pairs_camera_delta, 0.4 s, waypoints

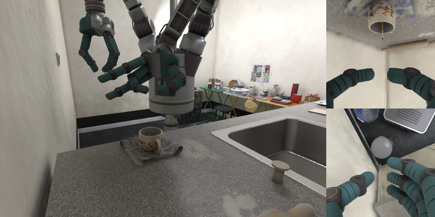R -302 -205 831, 0 96 27, 100 -1 2, 28, tips 0 -29 232, 37 27 234, 0 27 234, -37 27 234. L -35 -52 546, -15 72 -68, 99 6 -16, 25, tips 0 28 208, 37 -159 211, 0 -25 211, -37 -162 209. Camera 288, 0 -96 -28

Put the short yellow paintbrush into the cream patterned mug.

R: position x=+0 y=+0 z=+0 rotation rx=-0.1 ry=+0.0 rz=+0.1 grip=-1 thumb thumb_x=+0 thumb_y=+0 thumb_z=+0 index index_x=+0 index_y=+0 index_z=+0 middle middle_x=+0 middle_y=+1 middle_z=+0 ring ring_x=+0 ring_y=+0 ring_z=+1 | L: position x=+3 y=-38 z=+6 rotation rx=-0.1 ry=-0.3 rz=-0.3 grip=-1 thumb thumb_x=+0 thumb_y=+0 thumb_z=+0 index index_x=+0 index_y=-3 index_z=-4 middle middle_x=+0 middle_y=+0 middle_z=+0 ring ring_x=+0 ring_y=-2 ring_z=-2
